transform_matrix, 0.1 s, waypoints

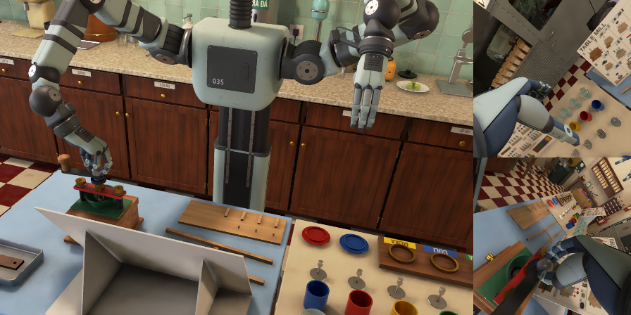R 465 -250 204, -1 1 -100, -5 100 1, 19, tips 13 23 104, 20 54 105, 5 54 105, -8 34 48. L 438 342 445, 0 0 -100, -100 0 0, 81, tips 13 10 103, 18 -89 104, 3 -89 105, -11 -90 102. Base. Camera 1241 282 776, -84 -19 -51, -25 97 6
right matrix: -0.999 -0.053 -0.011 0.465 -0.053 0.999 0.005 -0.250 0.011 0.006 -1.000 0.204; gripper: 0.019; thumb: 0.013 0.023 0.104; index: 0.020 0.054 0.105; middle: 0.005 0.054 0.105; ring: -0.008 0.034 0.048
left matrix: 0.000 -1.000 -0.001 0.438 -1.000 0.000 0.000 0.342 0.000 0.001 -1.000 0.445; gripper: 0.081; thumb: 0.013 0.010 0.103; index: 0.018 -0.089 0.104; middle: 0.003 -0.089 0.105; ring: -0.011 -0.090 0.102
base: 0.000 0.000 0.000

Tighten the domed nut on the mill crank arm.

right matrix: -0.807 0.590 -0.008 0.465 0.590 0.807 0.000 -0.250 0.007 -0.005 -1.000 0.204; gripper: 0.005; thumb: 0.015 0.040 0.098; index: 0.019 0.046 0.103; middle: 0.005 0.045 0.101; ring: -0.008 0.035 0.048
left matrix: 0.000 -1.000 0.000 0.438 -1.000 0.000 0.000 0.344 0.000 0.000 -1.000 0.445
base: -0.001 -0.001 0.000
